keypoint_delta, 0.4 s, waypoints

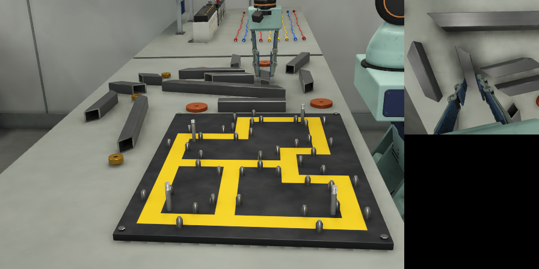R 172 361 1417, 0 100 -1, -99 0 11, 30. Base. Camera 1251, -2 37 93, 100 5 0

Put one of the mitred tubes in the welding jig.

R500493500470499503530499497 B500500500
